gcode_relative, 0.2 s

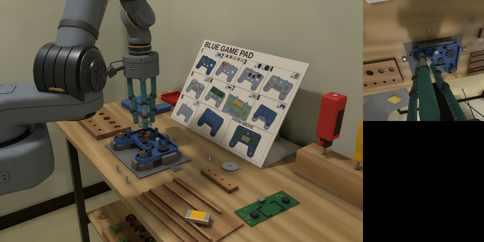R 432 210 80, 0 -3 -100, 71 -71 3, 41. Base. Camera 135 -668 486, 39 82 -41, 90 -43 0

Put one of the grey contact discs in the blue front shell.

G91 G1 X-0.8 Y2.1 Z-10.1 A-0.2 B0.0 C-0.9 S33.7
